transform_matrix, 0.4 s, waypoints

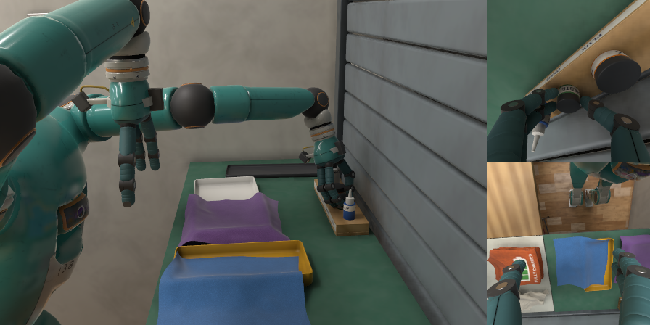R 327 -176 243, 0 0 -100, 0 100 0, 126, tips 0 -75 146, 12 74 147, -12 74 147. L 718 176 49, 28 -26 -93, 70 72 1, 32, tips 0 26 145, 12 -23 146, -12 -25 146. Base. Camera 484 -841 477, 0 95 -31, 100 -1 -3
right matrix: -1.000 0.000 0.000 0.327 0.000 1.000 0.001 -0.176 0.000 0.001 -1.000 0.243; gripper: 0.126; thumb: 0.000 -0.075 0.146; index: 0.012 0.074 0.147; middle: -0.012 0.074 0.147
left matrix: -0.662 0.698 0.275 0.718 0.647 0.716 -0.260 0.176 -0.379 0.006 -0.926 0.049; gripper: 0.032; thumb: 0.000 0.026 0.145; index: 0.012 -0.023 0.146; middle: -0.012 -0.025 0.146
base: 0.000 0.000 0.000

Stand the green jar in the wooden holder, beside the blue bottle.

right matrix: -1.000 0.001 0.000 0.327 0.001 1.000 0.001 -0.176 0.000 0.001 -1.000 0.243
left matrix: -0.662 0.698 0.274 0.717 0.648 0.716 -0.260 0.176 -0.378 0.006 -0.926 0.049; gripper: 0.048; thumb: 0.000 0.032 0.145; index: 0.012 -0.037 0.147; middle: -0.012 -0.030 0.146
